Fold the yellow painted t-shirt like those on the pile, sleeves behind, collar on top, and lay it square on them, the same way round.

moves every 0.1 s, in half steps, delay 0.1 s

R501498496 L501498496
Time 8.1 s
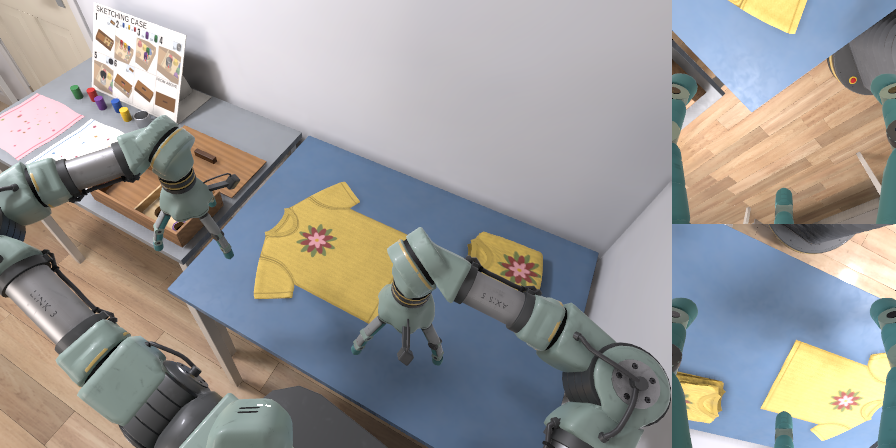C553 R530685330500600500420500560142t500418647i571541647m429541647e588635291 L432679380500600500580500440142t500582647i571459647m429459647e374623339

B500503501
B500511503
B500522506
L491500502 B500532509
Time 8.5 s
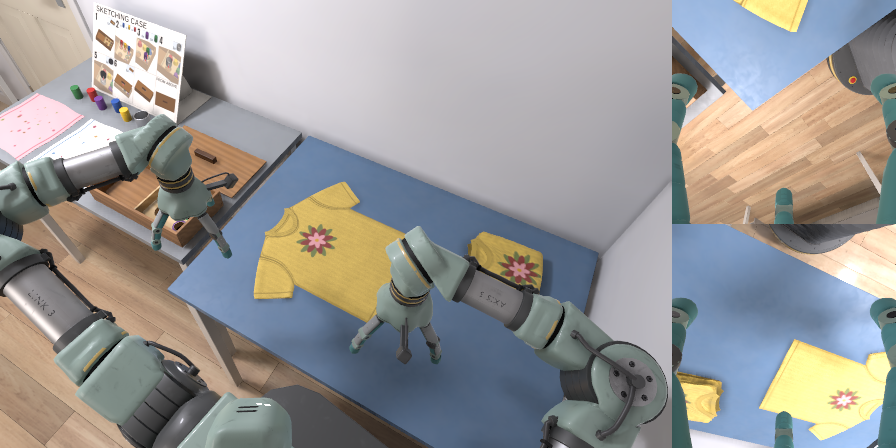C553 R528685332499600500420499559142t500418647i571541647m429541647e586635293 L430678380500600500581500441142t500582647i571459647m429459647e373623339

B499541512
B499548514
B499553515
B500556516
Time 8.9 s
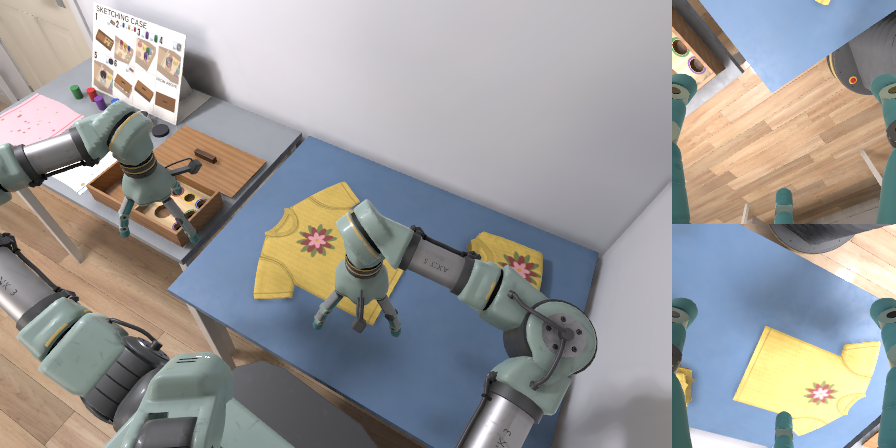C553 R506685347500600500417500556142t500418647i571541647m429541647e566635311 L406679391500600500583500444142t500582647i571459647m429459647e350623347

B499556516
B499554515
B499550514
B500544513
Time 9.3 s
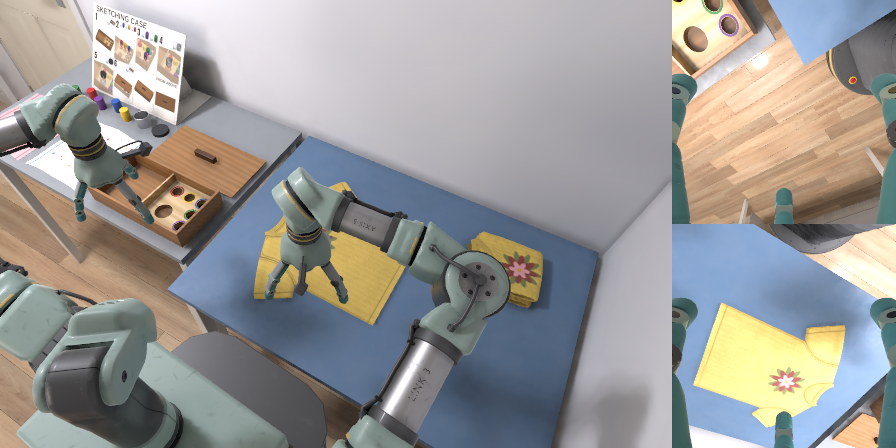C553 R485685360500600500415500553142t500418647i571541647m429541647e549635324 L383679401500600500585499448142t500582647i571459647m429459647e333623353

B500536511
B500527508
B500516504
hold
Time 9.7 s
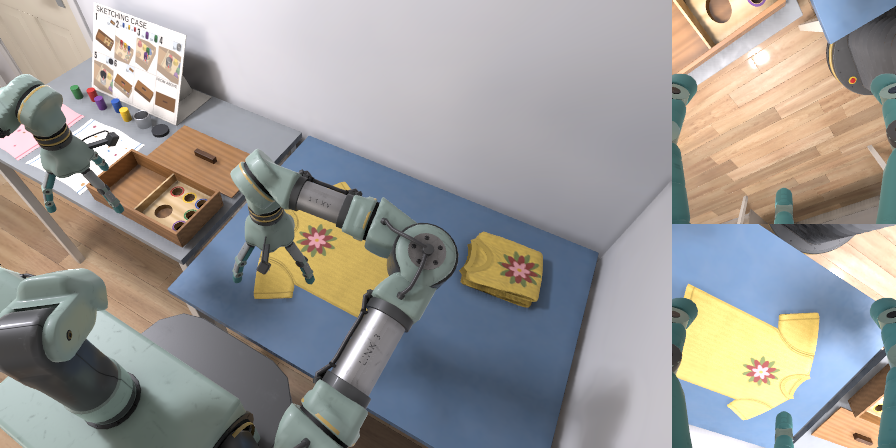C553 R470685368500600499413500550142t500418647i571541647m429541647e534636335 L367679406501600500587499450142t500582647i571459647m429459647e316623358

hold
hold
hold
hold
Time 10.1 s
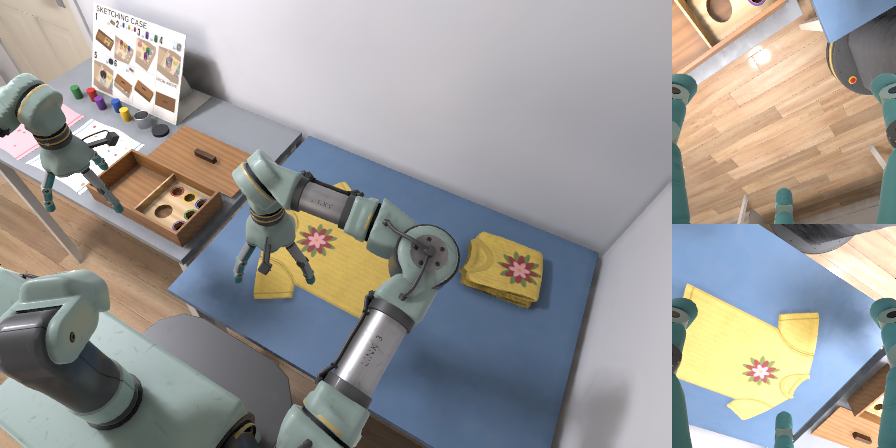C553 R471685368499600500413500550142t500418647i571541647m429541647e533636336 L368678405500600500587500450142t500582647i571459647m429459647e315623358

hold
hold
hold
hold
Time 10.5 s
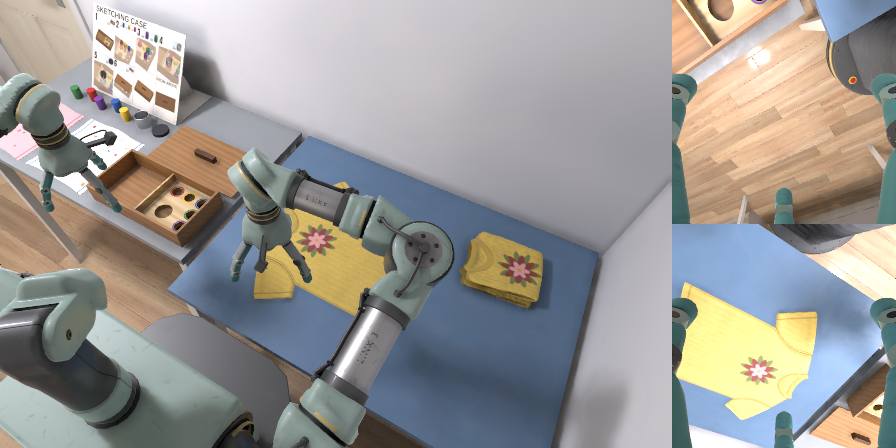C553 R470685369500600499413500550142t500418647i571541647m429541647e532635337 L367679406501600500587499450142t500582647i571459647m429459647e315623358

R509502496500494500500t500506500i495497500m505497500
R515504497500488500500t500512500i490494500m510494500
R521508498500484500500t500511500i490494500m510494500
R525510497500482500500t500509499i491495499m509495499 L498498498
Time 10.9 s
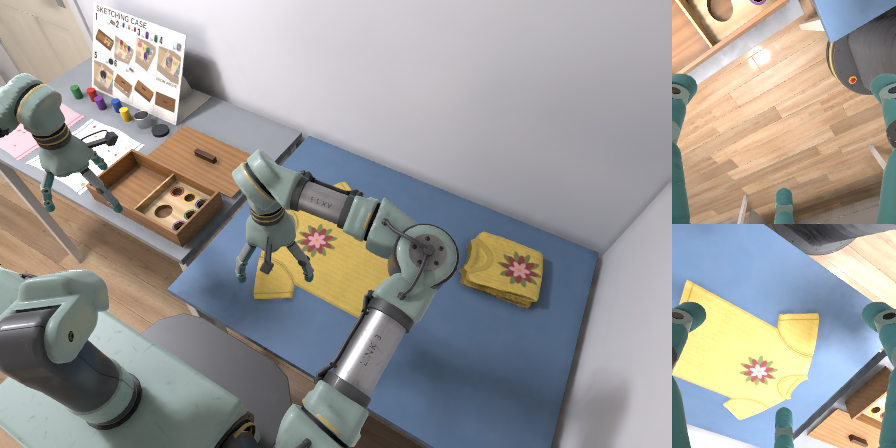C553 R472686368500600499411500546130t500427647i563536647m437536647e533636336 L367679406500600500587500450142t500582647i571459647m429459647e315623358

R531512496500478500500t500506500i491495500m509495500
R534514494502476500500t500505500i490495500m510495500
R538516495502474500500t500506500i490494500m510494500
R540518495500472500500t500507500i490494500m510494500
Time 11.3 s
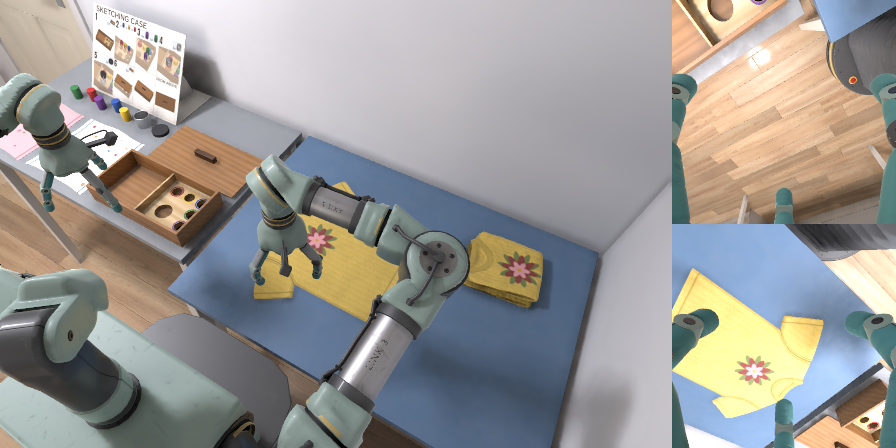C553 R477689368500600500406500534107t500435647i552530647m448530647e537636333 L367679406500600500587500450142t500582647i571459647m429459647e315623358

R539520497500470500500t500508500i490494500m510494500
R541522498500468500500t500508500i490494500m510494500
R542524496500466500500t500508500i490494500m510494500
R543524496500466500500t500508500i490494500m510494500
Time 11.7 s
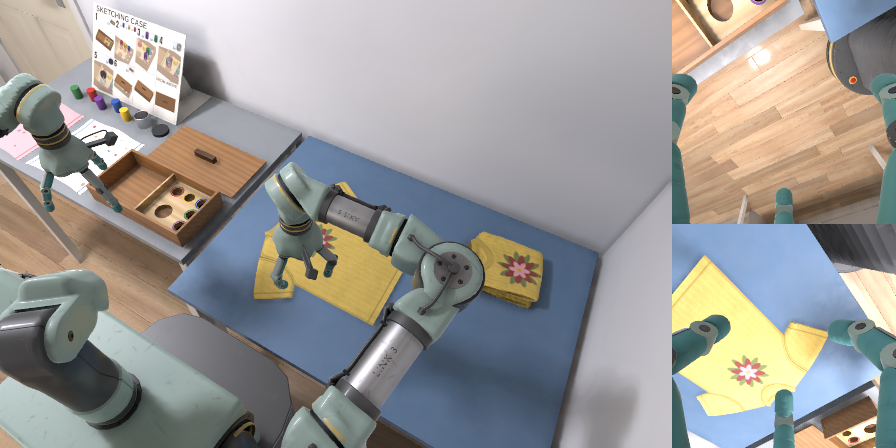C553 R484693368500600500401500515082t500445647i540523647m460523647e542638330 L367679406500600500587500450142t500582647i571459647m429459647e315623358

R544528494500464500500t500508500i489494500m511494500
R543528496502464500500t500511500i489494500m511494500
R545530496502462500500t500512500i495497500m505497500
R543530496502462500500t500512500i495497500m505497500
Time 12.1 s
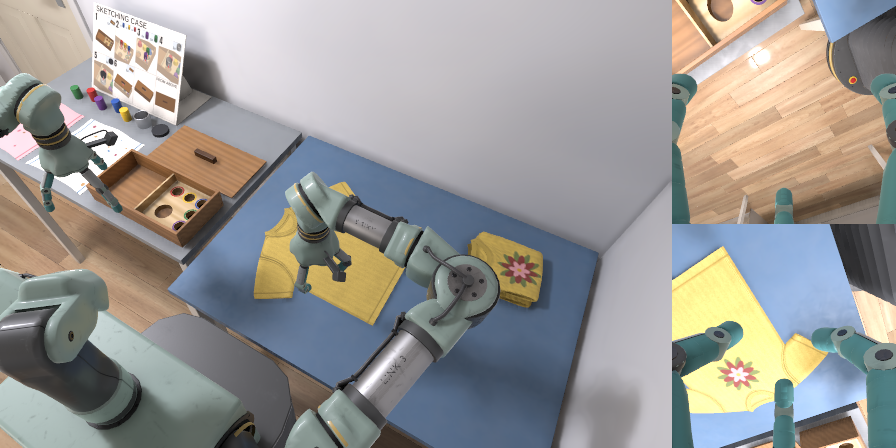C553 R492698368500600500400500493056t500457647i528516647m472516647e547640325 L367679406500600500587500450142t500582647i571459647m429459647e315623358

R543534496500462500500t500512500
R542536496500464500500t500503499i493496498m506496498
R541536498500464500500t500510497i485491494m515491494
R541536498500466498500t500503499i498499499m502499499
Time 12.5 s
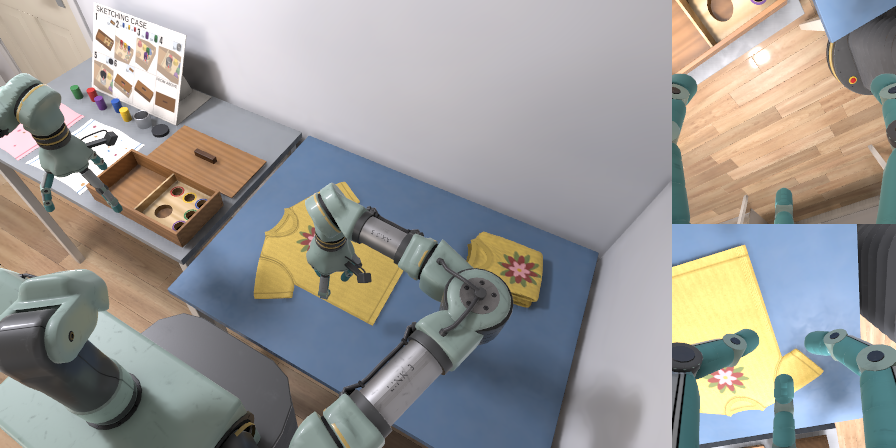C553 R499705368499600500405499470040t500468646i522513646m477513646e552643321 L367679406500600500587500450142t500582647i571459647m429459647e315623358

R539538497500466498500t500510498i493496497m507496497
R537538497500468500500t500499502i509505503m492505503
R537540497500468500500
R535540496502468500500
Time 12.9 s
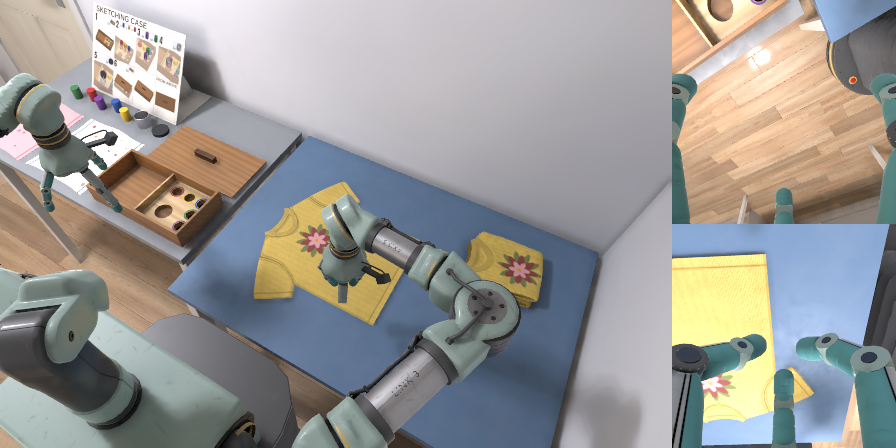C553 R506712368500600500413500451031t500474646i519511645m481511645e555646318 L367679406500600500587500450142t500582647i571459647m429459647e315623358

R535540496502470500500i503502501
R533538496502470500500
R531538496500472500500
R529538497500472500500
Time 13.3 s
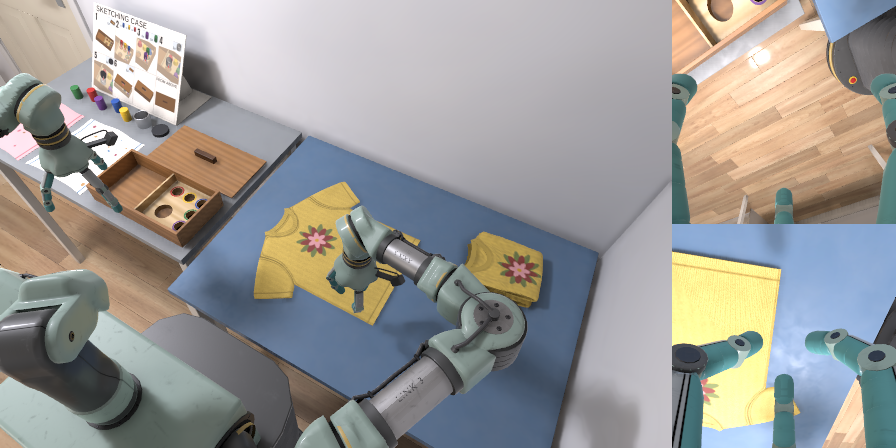C553 R513719367499600500424500435041t500472647i525514646m476514646e558650314 L367679406500600500587500450142t500582647i571459647m429459647e315623358

R527538497500474500500
R525536497500474500500
R523534496500476500500
R521532498502478500500
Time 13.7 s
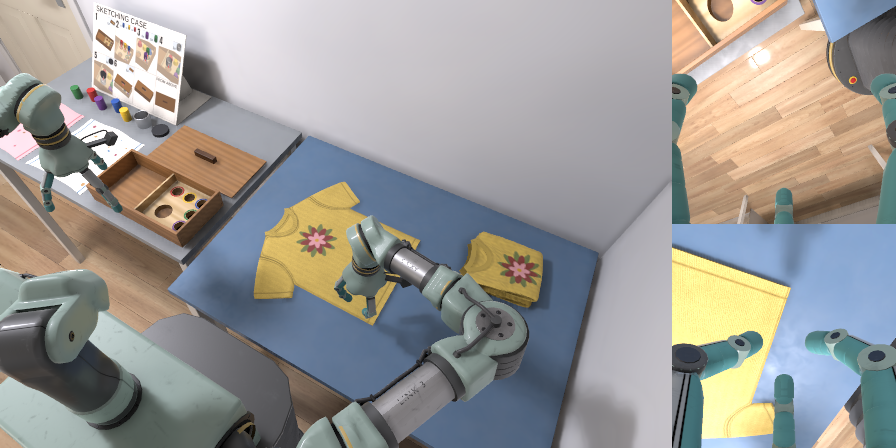C553 R517726367499600500436499423041t500472647i525514646m476514646e559653313 L367679406500600500587500450142t500582647i571459647m429459647e315623358

R519530497502480498500
R517526497502482498500
R515522497500484500500
R511518496500486500500
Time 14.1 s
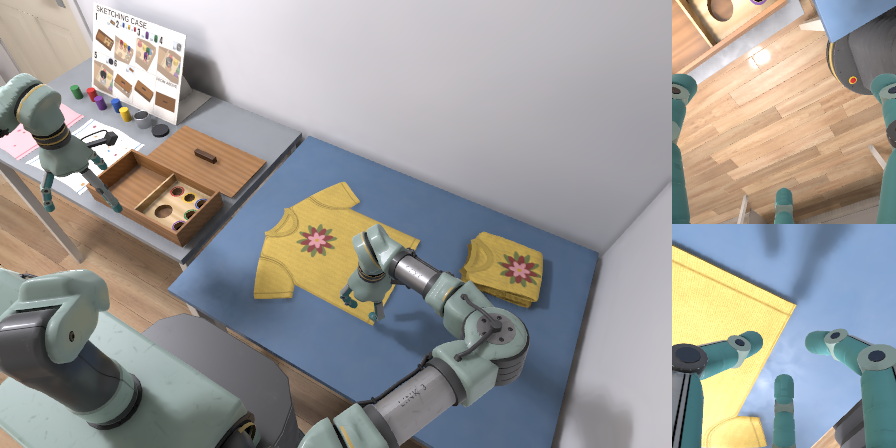C553 R521732367500600500446500416041t500472647i525514646m476514646e560656311 L367679406500600500587500450142t500582647i571459647m429459647e315623358

R507512497
hold
hold
hold
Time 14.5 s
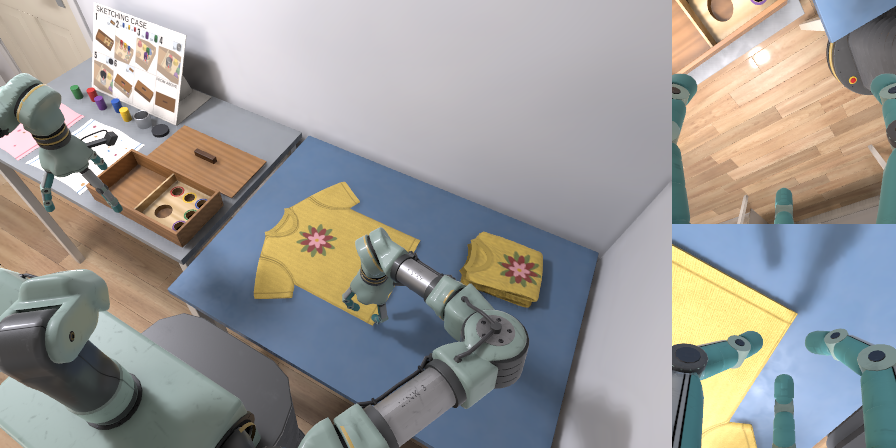C553 R522734367500600500450500413041t500472647i525514646m476514646e560657311 L367679406500600500587500450142t500582647i571459647m429459647e315623358

hold
hold
R501496496
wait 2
R501496496
L501500496500496498500
L501506496499490496500
L499514494497484493500
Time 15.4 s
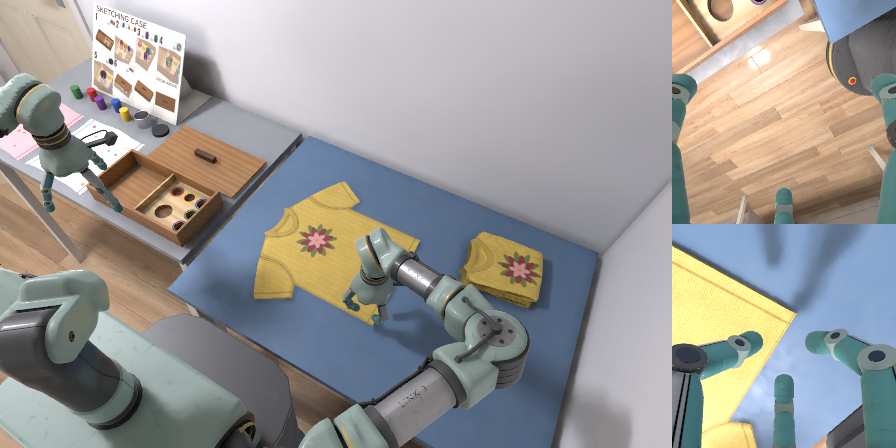C553 R522734367500600500450500413041t500472647i525514646m476514646e561657311 L367679406501600500587499451142t500582647i571459647m429459647e315623358

L501522492496478491500
L504530491494470489500
L510538490490464488500e485560514
L518544489488458486500e488572520
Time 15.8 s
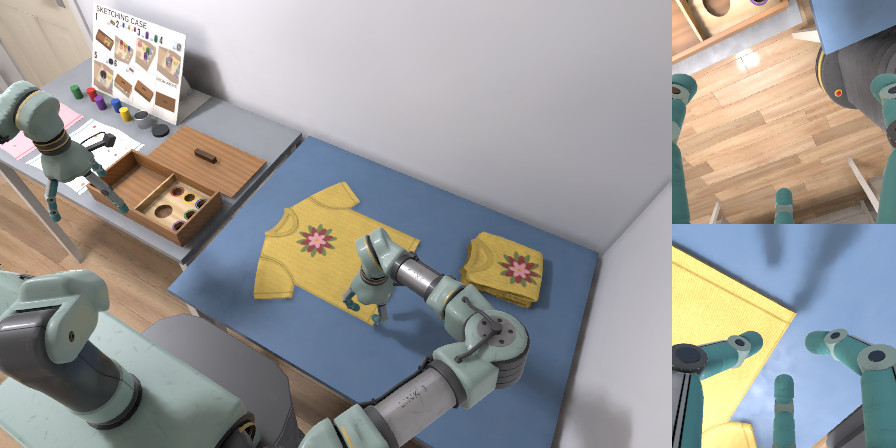C553 R522734367500600500450500413041t500472647i525514646m476514646e561657311 L368684405507600497593492465142t500582647i571459647m429459647e312629358

L528548489485456485500e491580525
L539552487483454485500e496590530
L553554488478452486500e505592538
L568552486476452485500e515596550
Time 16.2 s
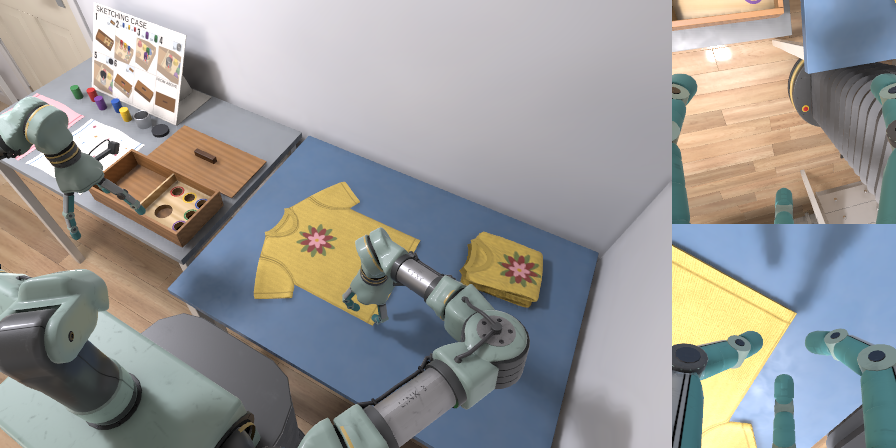C553 R522734367500600500450500413041t500472647i525514646m476514646e561657311 L373693404518598491598481493142t500582647i571459647m429459647e310642362

L582550487474452489500e526602556
L597544484473454491500e541600565
L607536481472456497500e557586574
L618526479473460501500e574574581
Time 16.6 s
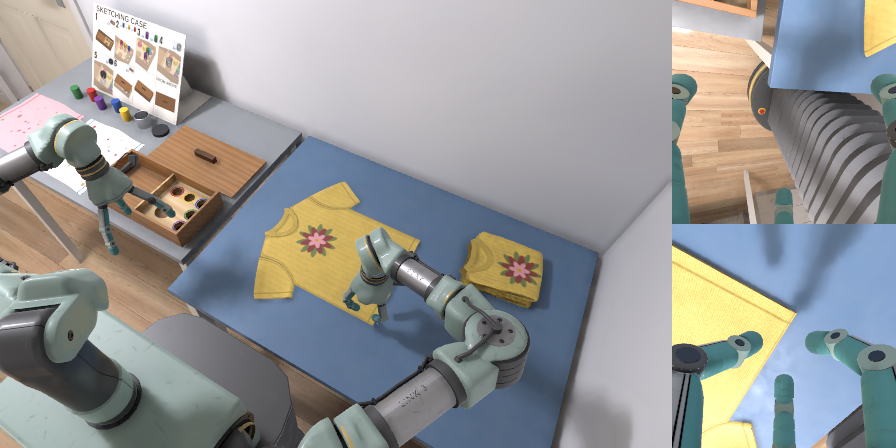C553 R522734367500600500450500413041t500472647i525514646m476514646e561657311 L389702401529594482594476525142t500582647i571459647m429459647e314659371

L624514476475464505500e586558585
L627506473478466510500e596546585
L626498469481468515500e608526585
L623490464486468518500e611510580
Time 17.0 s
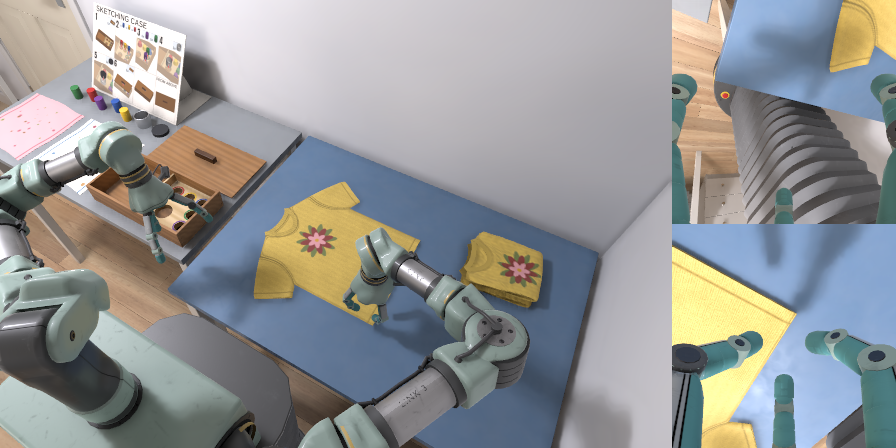C553 R522734367500600500450500413041t500472647i525514646m476514646e561657311 L411705397530592474586486549142t500582647i571459647m429459647e328670385

L615484462492470521500e616488575
L605480461498470524500e620476567
L593476460503472525500e619460559
L582474462507472526500e611450549
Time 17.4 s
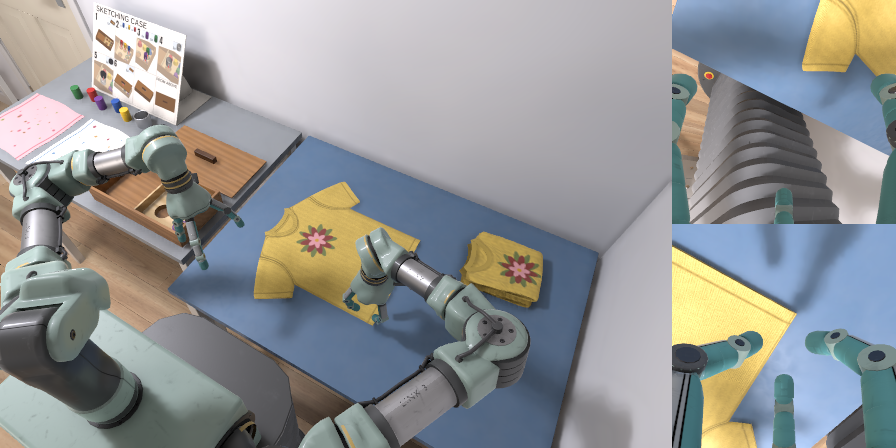C553 R522734367500600500450500413041t500472647i525514646m476514646e561657311 L431703391522594474577500564142t500582647i571459647m429459647e349669399

L570476464512472525500e607438538
L561476469514474523500e598438531
L550478473516474521500e588440520
R498498498 L539480477517476517500e577444512
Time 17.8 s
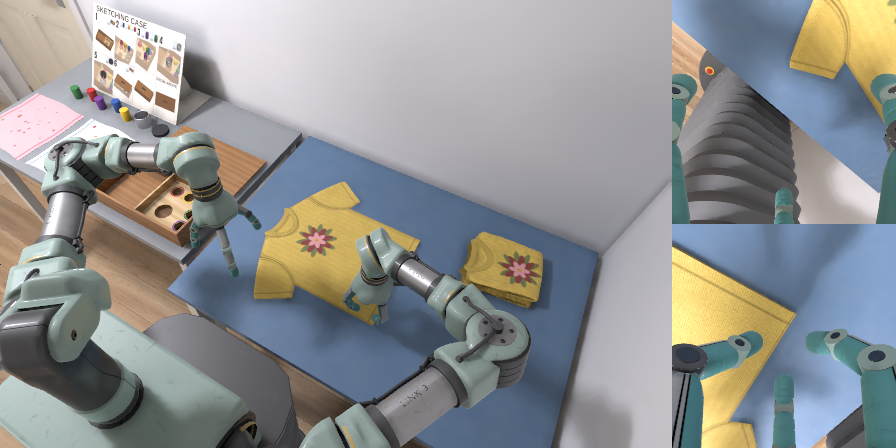C553 R522734367500600500450500413041t500472647i525514646m476514646e561657311 L443699386511598484565505576142t500582647i571459647m429459647e368659406

L530484479517478515500e568448507
L523484484516482511500e559450501
L518486489515486509500e543456500
L512490492511488506500
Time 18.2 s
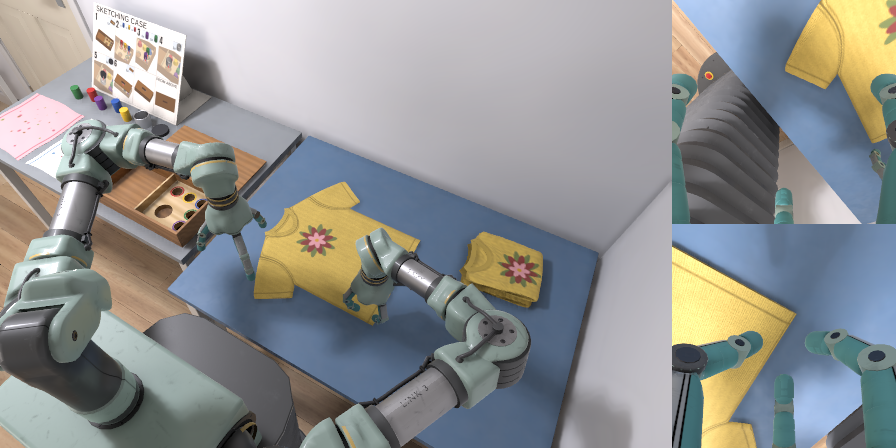C553 R522734367500600500450500413041t500472647i525514646m476514646e561657311 L449697383503600495554502584142t500582647i571459647m429459647e380649408

L507492495507492505500
L503496494504496503500
L500496498
hold
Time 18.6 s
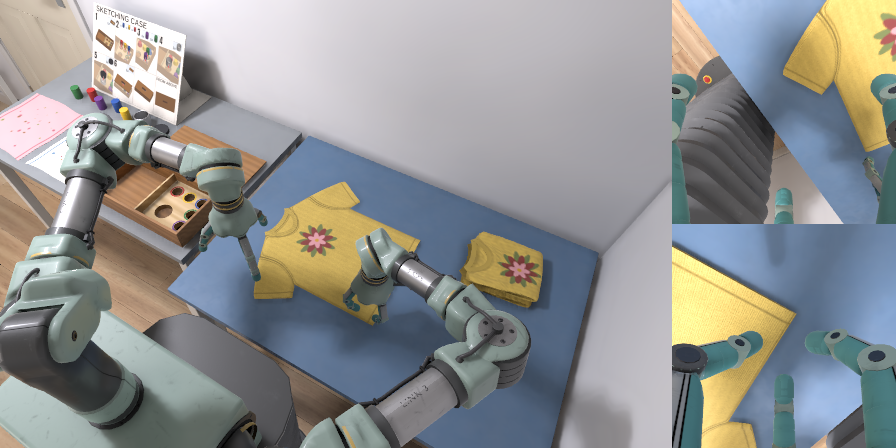C553 R522734367500600500450500413041t500472647i525514646m476514646e561657311 L450696383500600500550500587142t500582647i571459647m429459647e385645408

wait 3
L499496496
hold
L497496495
hold
hold
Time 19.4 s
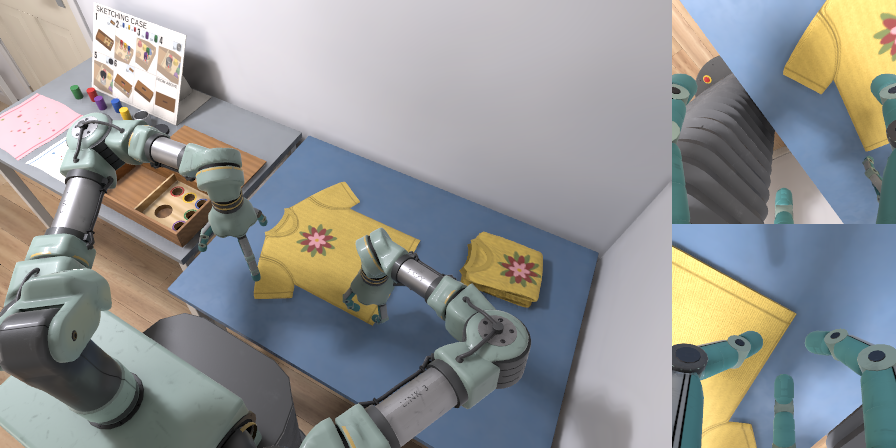C553 R522734367500600500450500413041t500472647i525514646m476514646e561657311 L450695382500600500550500587142t500582647i571459647m429459647e385645408

hold
L500504498t500494500i495503500m505503500
R500500498 L502510500t500488500i489506500m511506500
R500502498 L504516501t500489500i490506500m510506500
R500504500 L506520501t500491500i491505500m509505500
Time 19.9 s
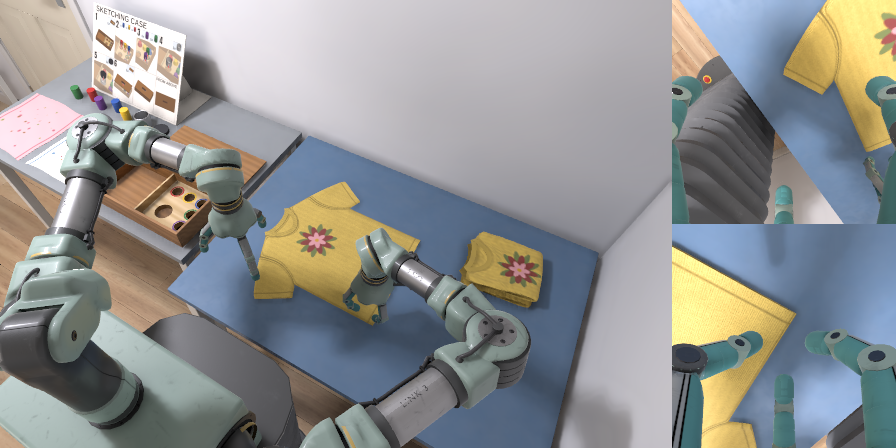C553 R522734367500600500450500413041t500472647i525514646m476514646e561657311 L450696382500600500550500587135t500576647i566462647m434462647e385645408

R498506500 L508522501t500494500i491506500m509506500
R498506500 L508526501t500495500i490506500m510506500
R498506498 L508528501t500495500i491505500m510505500
R498506500 L508530501t500493500i490505500m510505500
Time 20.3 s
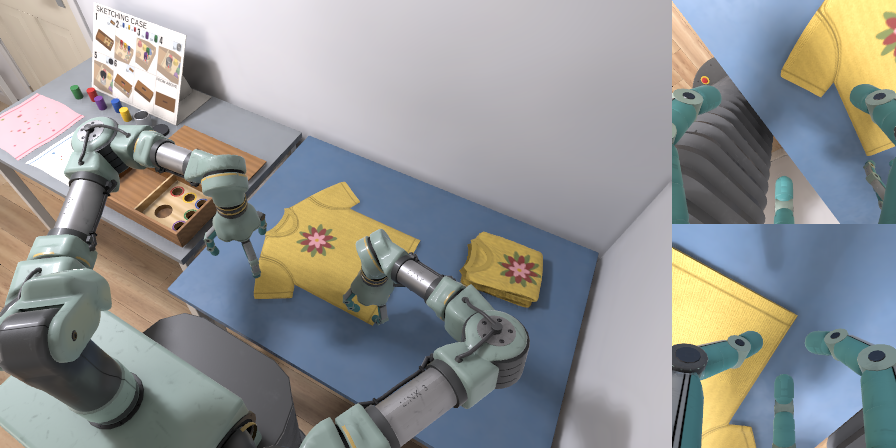C553 R522735367500600500450500413041t500472647i525514646m476514646e560658311 L451701383500600500550500587110t500565647i554469647m446469647e386648408

R498506500 L508532501t500492500i490505500m510506500
R500508500 L508534501t500492500i490506500m510506500
R500508500 L507536503t500492500i490506500m510506500
R500508500 L507538503t500492500i490506500m510506500
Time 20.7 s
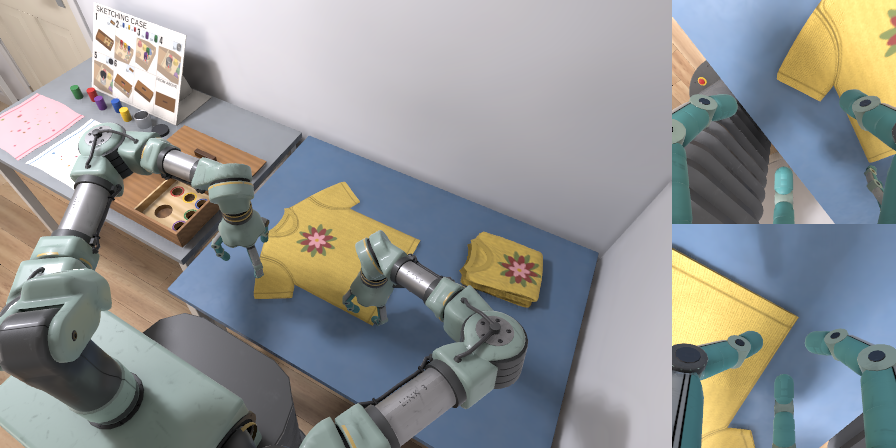C553 R522737367500600500450500413041t500472647i525514646m476514646e560659311 L453707384500600500550500587086t500557647i542475647m458476647e387652408

R498508500 L506538501t500491500i489506500m511506500
R498510500 L506540501t500490500i489506500m511506500
R498510500 L506540501t500488500i495503500m505503500
R500510500 L507542503t500488500i495503500m505503500
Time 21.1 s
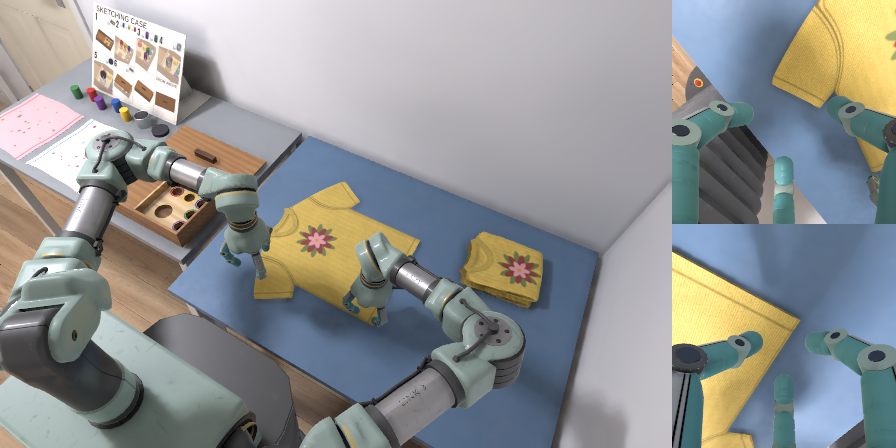C553 R522739368500600500450500413041t500472647i525514646m476514646e560660312 L454714385500600500550500587060t500546647i530482647m470483647e388657409

R500510500 L506542501t500487500
R500510500 L506542501t500497499i493504498m507504498
R498508500500498500500 L504542501t500490496i484509493m515509493
R498508500 L504542501t500497500i501500500m499500500
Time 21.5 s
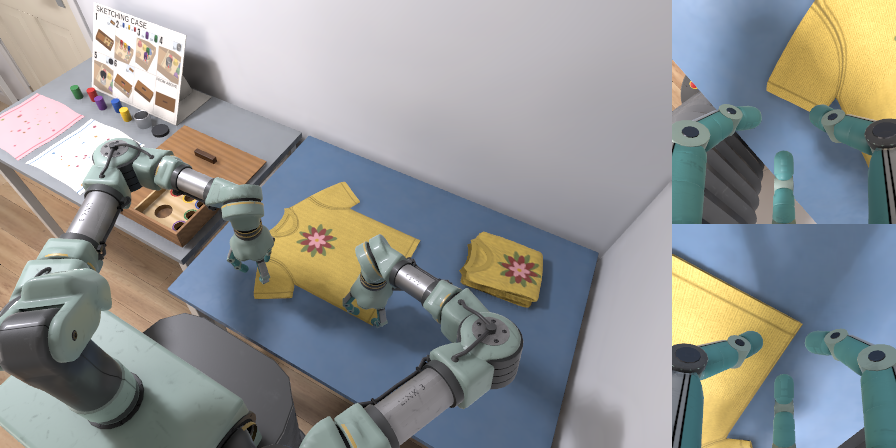C553 R522741368500600500450500413041t500472647i525514646m476514646e560661312 L456722385500600500550500587043t500532647i525486647m476486647e389662408

R498508500 L504542501i505498502
R500510498 L502540500
R500510498 L502540500
R500510498 L500540498i501499500m499499500
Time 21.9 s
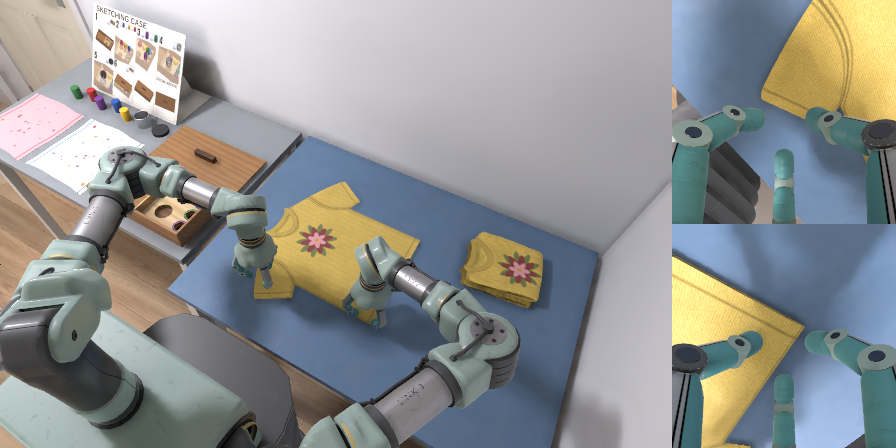C553 R522743368500600500451500413041t500472647i525514646m476514646e559663312 L456730386500600500550500587040t500529647i524487646m476486646e390667408

R500508500 L500538498
R498508500 L500536500
R498506500 L500534500
R498506500 L500534500
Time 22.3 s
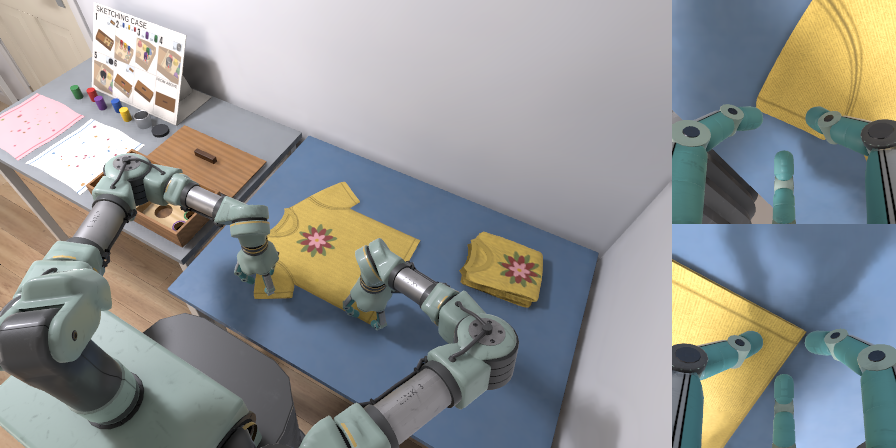C553 R522745369500600500451500413041t500472647i525514646m476514646e559664313 L457737386500600500550500587041t500529647i525486647m475486646e390672408

R500506500 L500532498
R500506500 L500530498
R500506500 L500526498
L500522498
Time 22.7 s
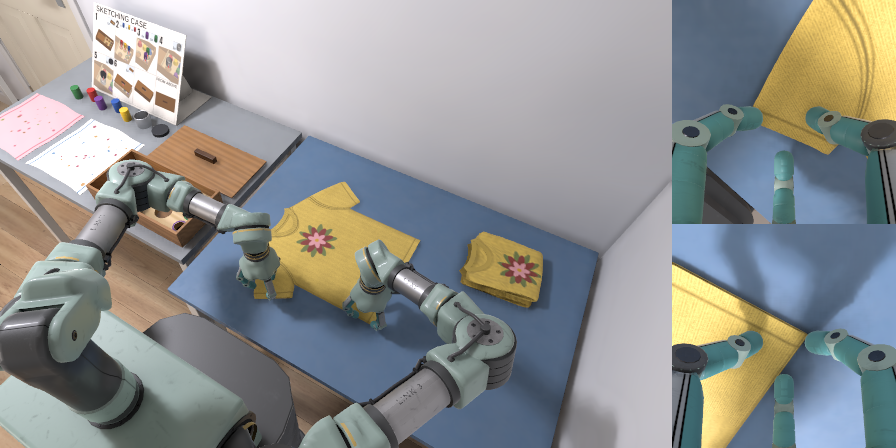C553 R522747369500600500451500413041t500472647i525514646m476514646e559665313 L457744386500600500550500587041t500529647i525486646m475486646e391676407

R498504498 L500518498
R498502498 L498516498
L498510498
hold
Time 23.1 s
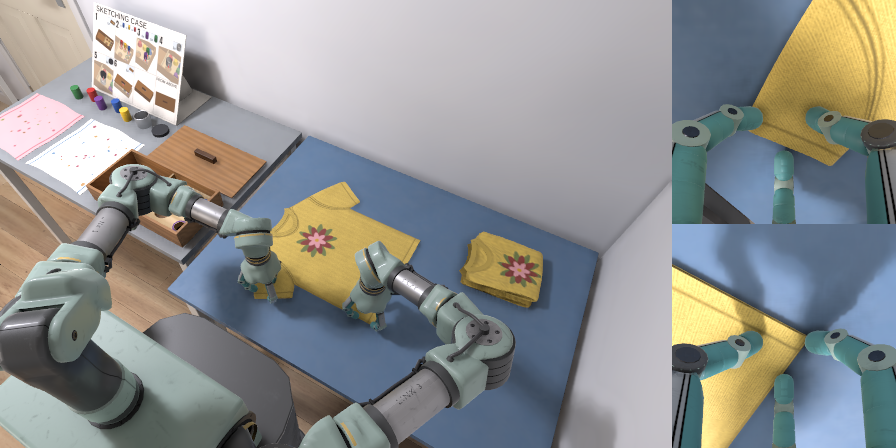C553 R522748369500600500451500413041t500472647i525514646m476514646e559666313 L457748386500600500550500587041t500529647i525486646m475486646e391678406

hold
hold
R500498500
R500502500 L498502500
R498504498 L498504500
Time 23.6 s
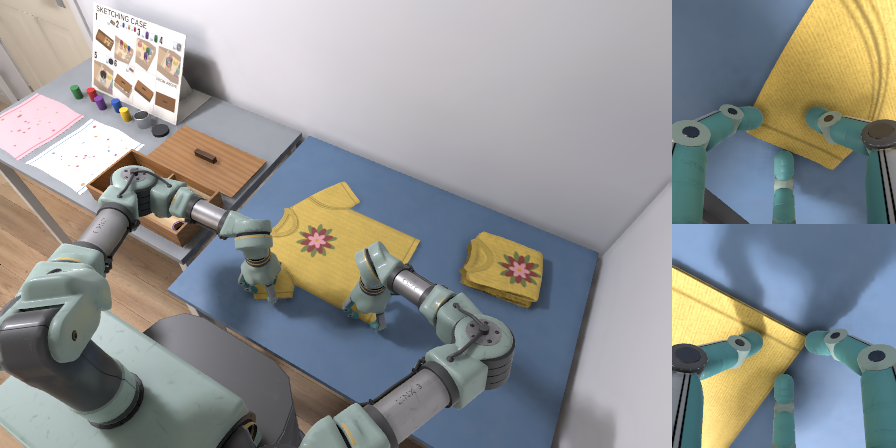C553 R522748369500600500451500413041t500472647i525514646m476514646e559666313 L457748386500600500550500587041t500529647i525486646m475486646e391679406

R498506498 L498506500
R498506498 L498506498
hold
Rt500499500 L498504498
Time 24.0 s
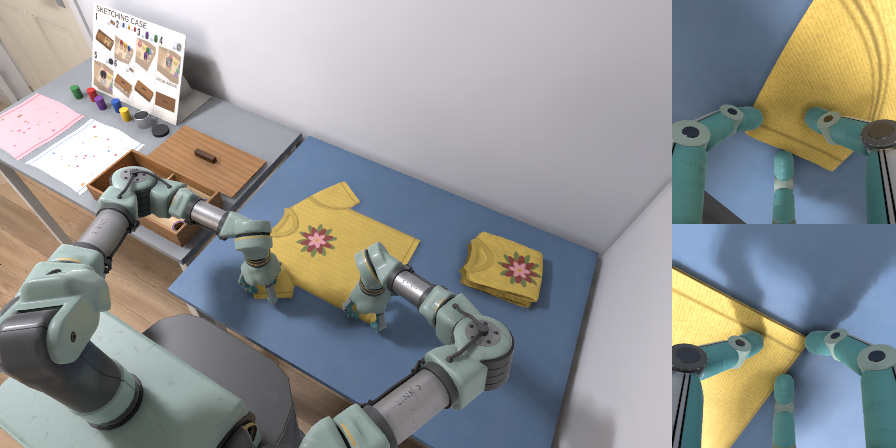C553 R522749369500600501451501413040t500472646i525514646m476514646e559666313 L457749386500600500550500587041t500528647i525486646m475486646e391679406

R498504498m499500500
hold
Rt500498500
Rt500498501
Ri501500500m499500501
hold
Rt500498501 Li501500501
Rm498500501
Lt500501500
Rt500497501
hold
Lt500501501
hold
Rt500502500i496498499m503497499 Lt500498500i496502499m504502499
Rt500509497i488493495m512493495 Lt500490497i486508495m513508495
Rt500515494i481489491m519489491 L498502498t500483493i478513489m521512490
